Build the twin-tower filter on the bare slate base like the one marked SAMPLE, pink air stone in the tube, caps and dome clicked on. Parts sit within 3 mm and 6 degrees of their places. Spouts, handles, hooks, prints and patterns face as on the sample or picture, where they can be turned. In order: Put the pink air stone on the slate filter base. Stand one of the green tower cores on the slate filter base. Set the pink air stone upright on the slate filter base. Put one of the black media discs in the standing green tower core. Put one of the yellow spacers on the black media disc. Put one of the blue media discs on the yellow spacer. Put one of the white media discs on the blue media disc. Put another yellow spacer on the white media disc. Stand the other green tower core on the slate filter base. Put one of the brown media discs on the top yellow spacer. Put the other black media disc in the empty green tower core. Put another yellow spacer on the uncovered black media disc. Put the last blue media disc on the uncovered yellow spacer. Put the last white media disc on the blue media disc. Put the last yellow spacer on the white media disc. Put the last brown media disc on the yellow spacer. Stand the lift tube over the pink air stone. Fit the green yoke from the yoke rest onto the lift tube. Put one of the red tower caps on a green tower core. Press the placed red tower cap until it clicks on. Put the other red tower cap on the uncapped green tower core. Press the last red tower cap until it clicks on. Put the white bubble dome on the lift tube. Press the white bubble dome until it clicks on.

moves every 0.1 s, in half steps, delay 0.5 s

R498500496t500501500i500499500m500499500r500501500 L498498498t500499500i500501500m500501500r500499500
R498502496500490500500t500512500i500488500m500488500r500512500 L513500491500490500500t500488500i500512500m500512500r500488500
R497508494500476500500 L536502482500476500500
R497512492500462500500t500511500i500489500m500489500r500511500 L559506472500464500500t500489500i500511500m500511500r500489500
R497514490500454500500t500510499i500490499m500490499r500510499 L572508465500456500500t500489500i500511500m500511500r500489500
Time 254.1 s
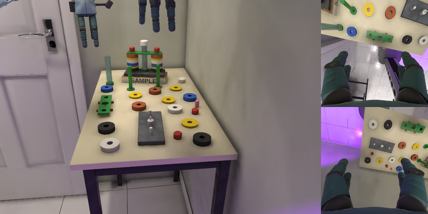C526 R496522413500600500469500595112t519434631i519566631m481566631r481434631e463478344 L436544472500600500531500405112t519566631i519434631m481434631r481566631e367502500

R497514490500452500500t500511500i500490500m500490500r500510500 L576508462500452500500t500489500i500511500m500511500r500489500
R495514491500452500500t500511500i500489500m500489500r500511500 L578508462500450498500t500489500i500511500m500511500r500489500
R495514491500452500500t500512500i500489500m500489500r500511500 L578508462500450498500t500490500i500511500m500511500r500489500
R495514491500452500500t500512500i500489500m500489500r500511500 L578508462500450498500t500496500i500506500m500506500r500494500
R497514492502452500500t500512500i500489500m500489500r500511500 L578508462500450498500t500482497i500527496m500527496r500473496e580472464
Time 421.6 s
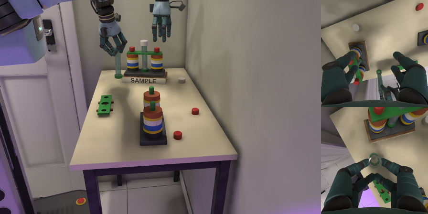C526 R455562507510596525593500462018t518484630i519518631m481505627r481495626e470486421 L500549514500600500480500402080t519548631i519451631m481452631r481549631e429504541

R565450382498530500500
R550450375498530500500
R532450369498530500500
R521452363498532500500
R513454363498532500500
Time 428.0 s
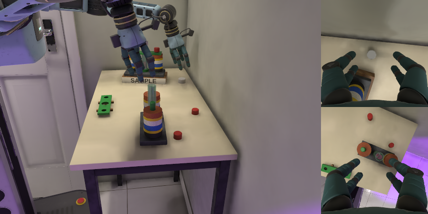C526 R482558429522597509550497414062t518461631i519539631m481537631r481462631e465492350 L524586532534594509524500403080t519548631i519451631m481452631r481549631e430523538

R448548553495456508500e534506574
R446548551495454508500e530506578
R448548551495454506500
R446548551493454505500
R446548551493454505500
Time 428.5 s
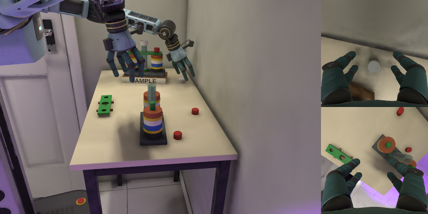C526 R471565441513599510576497435062t518461631i519539631m481539631r481461631e473491363 L527595535540591513531500405080t519548631i519451631m481452631r481549631e431526536

R446548553493454505500
R448548551494456503500
R450550549494456503500
R451554547494456501500
R453556545494456501500
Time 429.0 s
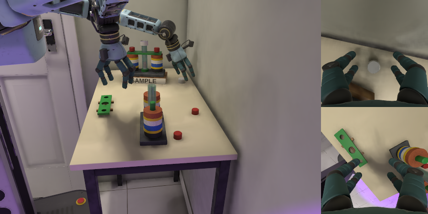C526 R460576451505600508593498463062t518461631i519539631m481539631r481461631e479493381 L527595535540591513531500405080t519548631i519451631m481452631r481549631e431526536

R462558536494462501500
R473556525496470502500
R485540512498482500500
hold
hold
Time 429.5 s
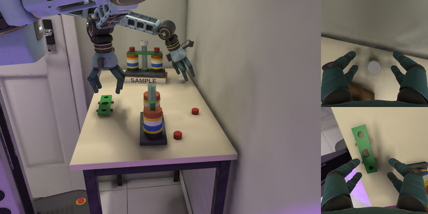C526 R450587462501600503600499495062t518461631i519539631m481539631r481461631e481500401 L527595535540591513531500405080t519548631i519451631m481452631r481549631e431526536

hold
R498500498500500500500
hold
hold
hold
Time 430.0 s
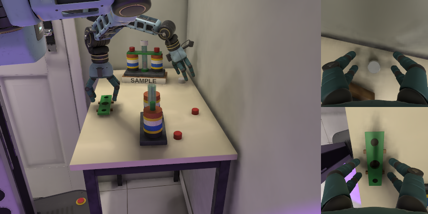C526 R445596466500600500599500512062t518461631i519539631m481539631r481461631e480505408 L527595535540591513531500405080t519548631i519451631m481452631r481549631e431526536

R500500498 L496498500
R500500496
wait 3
R498522498t500505500i500495500m500495500r500505500
R498540498
R498542498t500505500i500495500m500495500 L498498500
R500526498t500505500i500495500m500495500r500505500
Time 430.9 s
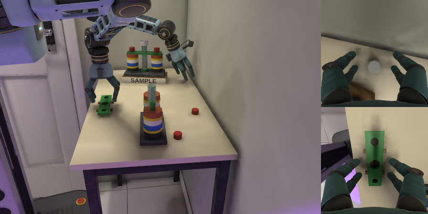C526 R445596466500600500599500512062t518461631i519539631m481539631r481461631e480505408 L527595535540591513531500405080t519548631i519451631m481452631r481549631e430526536

Rt500505500i500495500m500495500r500505500
R498504498t500505500i500495500m500495500r500505500
Rt500505500i500495500m500495500r500505500
Rt500505500i500495500m500495500r500505500
Rt500505500i500495500m500495500r500505500
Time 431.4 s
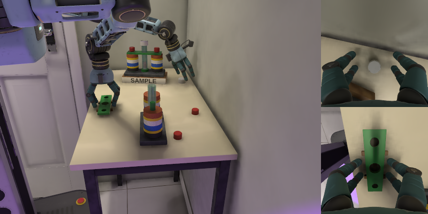C526 R446602466500600500599500512051t518466631i519534631m481534631r481466631e480508409 L527595535540591513531500405080t519548631i519451631m481452631r481549631e430526536

Rt500501500i500499500m500498500r500506500
Rt500503499i500495499m500495499r500505499
R500494498t500508498i500487497m500488497r500511497
R505474494t500512496i500480494m500481494r500518494e501478490
R513448487t500512496i500480494m500480494r500518494
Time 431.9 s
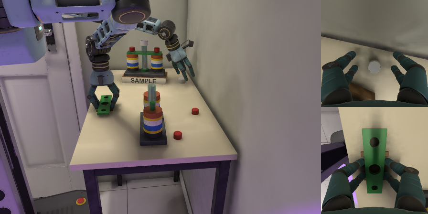C526 R445602466500600500599500512039t518473631i519529632m481528632r481473632e480509409 L527595535540591513531500405080t519548631i519451631m481452631r481549631e430526536

R533424469500502500500
R554412449
R571408435t500511497
R580410426500502500500
R583410424498504500500
R585412423
R583414424498504500500
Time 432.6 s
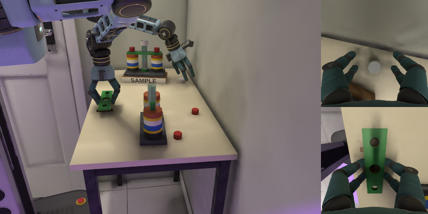C526 R450592462500600501599500512036t518474630i519527631m481527631r481474631e481501401 L527595535540591513531500405080t519548631i519451631m481452631r481549631e430527536

R585414425e465478396
R585416423498504500500e462484405
R587420421e461488417
R591438419
R589464421498502500500
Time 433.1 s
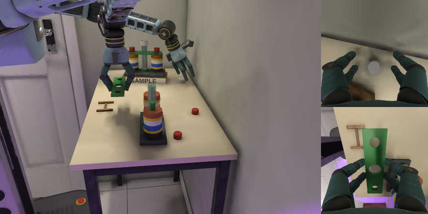C526 R466575448500600501599500510036t518474630i519527631m481527631r481474631e478492375 L527595535540591513531500405080t519548631i519451631m481452631r481549631e430527536

R567506441
R540540464498504500500
R516542484
hold
hold
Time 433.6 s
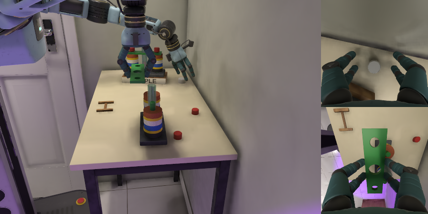C526 R485559432500600501600500508036t518474630i519527631m481527631r481474631e470491356 L527595535540591513531500405080t519548631i519451631m481452631r481549631e430527536

hold
R498500500
hold
hold
hold
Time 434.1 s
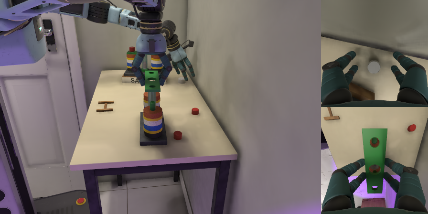C526 R492564426500600500600500506036t518474630i519527631m481527631r481474631e469495354 L527595535540591513531500405080t519548631i519451631m481452631r481549631e430527536

R496498502 L496498500
R496498504
hold
R498498502
hold
hold
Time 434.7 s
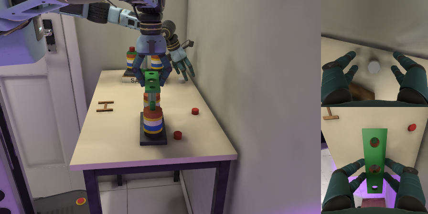C526 R492564426500600500600500506036t518474630i519527631m481527631r481474631e469495354 L527595535540591513531500405080t519548631i519451631m481452631r481549631e430527536

R498506500
R498514500
R498520500
R498520500
hold
R496508500500498500500
hold
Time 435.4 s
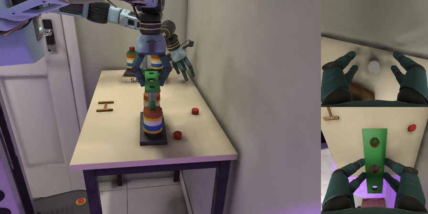C526 R492565426500600500600500506036t518474630i519527631m481527631r481474631e469495354 L527595535540591513531500405080t519548631i519451631m481452631r481549631e430526536

hold
hold
R498492500
R498482500
R498480500
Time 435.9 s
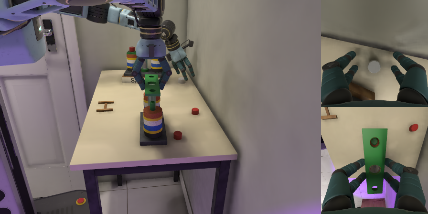C526 R492567426500600500600500507036t518475630i519527631m481527631r481474631e470496354 L527595535540590513531500405080t519548631i519451631m481452631r481549631e430526536

hold
hold
hold
hold
R496504500500502496500
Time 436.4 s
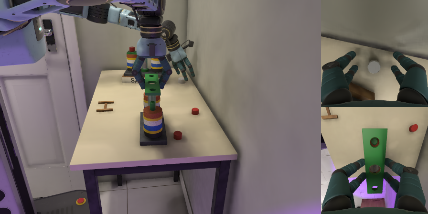C526 R492565426499600500600501507036t518475630i519527631m481527631r481474630e470495354 L527595535540591513531500405080t519548631i519451631m481452631r481549631e430527536

R492510499501502492500
R492516499e500498500
R494518499500502496500
R498514500t500510498m500480494
R498508500
hold
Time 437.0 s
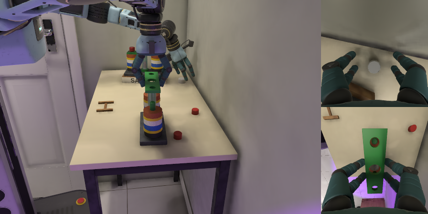C526 R492565426501600500600499507036t518475630i519527631m481527631r481474630e469495354 L527595535540591513531500405080t519548631i519451631m481452631r481549631e430526536

hold
R498492500
R498482500
R498480500
hold
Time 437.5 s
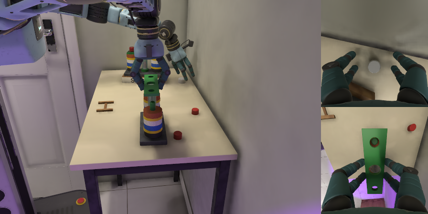C526 R491567426504600501600496506036t518474630i519527631m481527631r481474630e469495354 L527595535540591513531500405080t519548631i519451631m481452631r481549631e430526536

hold
hold
hold
R500506500
R500512500500498500500
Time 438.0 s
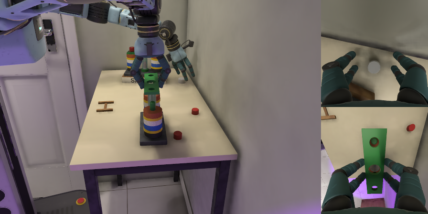C526 R492565426503600501600497506036t518474631i519527631m481526631r481474631e469495353 L527595535540591513531500405080t519548631i519451631m481452631r481549631e430526536

R500518500
R498518500
R498512500
hold
hold
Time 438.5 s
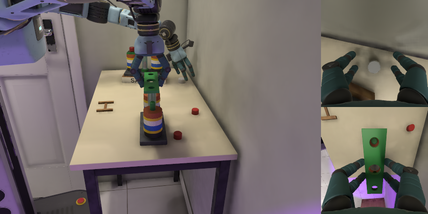C526 R492566426503600500600497506036t518474631i519527631m481526631r481474631e469495354 L527595535540591513531500405080t519548631i519451631m481452631r481549631e430526536

hold
R498516500
R498534500
R498540500
R498536500
R498532500
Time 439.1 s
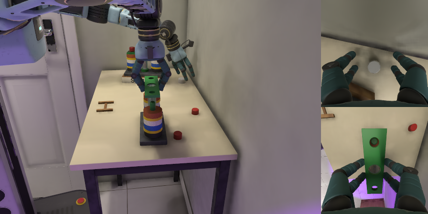C526 R492568426503600501600497506036t518474631i519527631m481526631r481474631e469496354 L527595535540591513531500405080t519548631i519451631m481452631r481549631e430526536

R496532500
R496528502500500498500
R496522502
R498512502
hold
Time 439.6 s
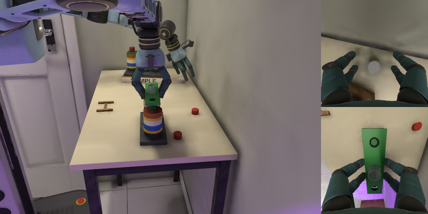C526 R492575426503600500600497506036t518474631i519527631m481526631r481474631e471498355 L527595535540591513531500405080t519548631i519451631m481452631r481549631e430526536

hold
Rt500508498i500486496m500486496r500513497
R498498500t500503500i500495499m500495499r500505499
Rt500499500i500501500m500501500r500499500
R498494500t500497500i500503500m500503500r500497500
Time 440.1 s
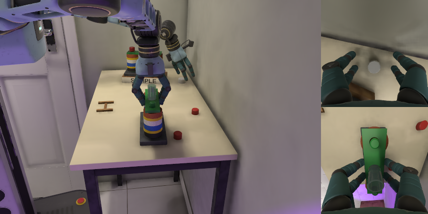C526 R492580426504600500600496506036t518474631i519527631m481526631r481474631e471500355 L527595535540591513531500405080t519548631i519451631m481452631r481549631e430526536

R498472500t500495500i500505500m500505500r500495500e496484500
R498442500t500483500i500516500m500516500r500484500
R498410500t500486500i500514500m500514500
R500390502r500489500
R519392514500504502500i500504500
R543412529500510502500
R572458546500512502500e529476563
R589504556500514502500e540490581
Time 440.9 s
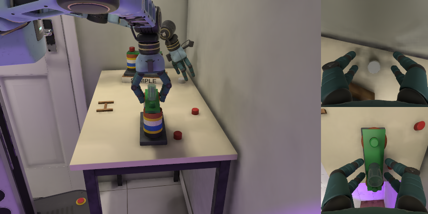C526 R492574426504600501600496506057t518463631i519536631m481536631r481464631e470497354 L527595535540591513531500405080t519548631i519451631m481452631r481549631e430526536

R594540560498514502500
R594558560500514500500
R590570558500514498500
R589578554500514498500
R581588549500514498500
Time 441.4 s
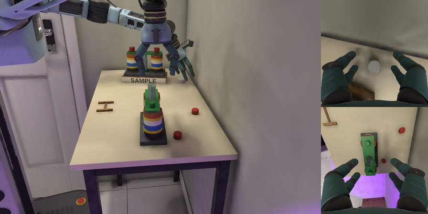C526 R500557431502600501600498501070t518457631i519543631m481543631r481457631e472491361 L527595535540590513531500405080t519548631i519451631m481452631r481549631e430526536

R570598544500514498500
R551610532502514498500
R532616520502514498500
R515608508500512498500
R504588500500508498500
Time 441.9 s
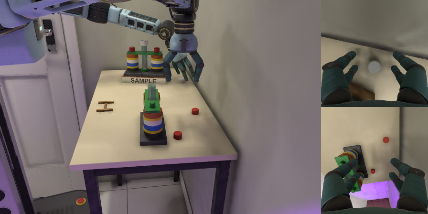C526 R520570443500600499600500491070t518457631i519543631m481543631r481457631e480498382 L527595535540590513531500405080t519548631i519451631m481452631r481549631e430526536

R500556498
hold
R498508500
hold
hold
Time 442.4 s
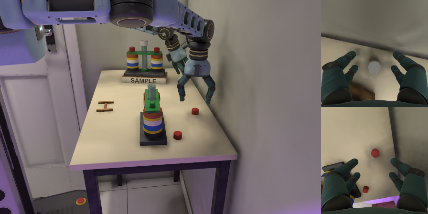C526 R529592449499600499598501481070t518457631i519543631m481543631r481457631e482512394 L527595535540591513531500405080t519548631i519451631m481452631r481549631e430526536

hold
R496518498t500513500i500488500m500488500r500512500
R496534498500502498500
R496536498t500512500i500488500m500488500r500512500
R498522498t500512500i500488500m500488500r500512500
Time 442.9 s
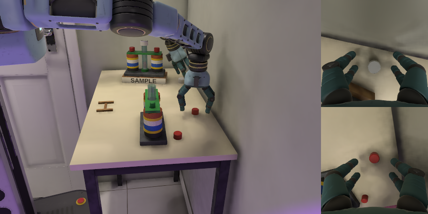C526 R529597449500600500598500480070t518457631i519543631m481543631r481457631e482514394 L527595535540591513531500405080t519548631i519451631m481452631r481549631e430526536

Rt500512500i500488500m500488500r500512500
Rt500512500i500487500m500488500r500512500
R496498500t500512500i500487500m500488500r500512500
Rt500510500i500488500m500488500r500512500
Rt500502499i500496498m500497499r500503499
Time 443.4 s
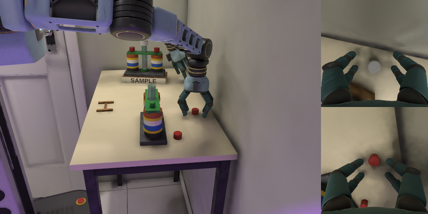C526 R529602448500600500598500479043t518471631i519530631m481531631r481470631e482517395 L527595535540591513531500405080t519548631i519451631m481452631r481549631e430526536

R498496500t500506497i500486494m500492496r500508496
R496478496500496500500t500511494i500478489m500486492r500514492e502484500
R495456487500492500500t500514494i500476489m500483492r500517492
R488434462500480500500t500516494i500476490m500486494r500514494
R481424434500472500500t500516494m500491496
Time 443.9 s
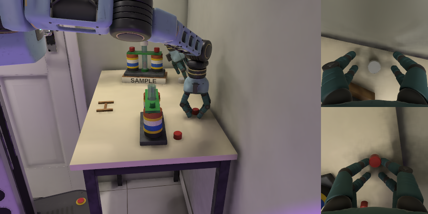C526 R529603448501600500598499479020t518483632i519520633m481515631r481486631e482517395 L527595535540591513531500405080t519548631i519451631m481452631r481549631e430526536

R475422411500464502500r500509496
R470426400500462502500
R463428399500460502500
R454428403500460502500
R443428411498458502500
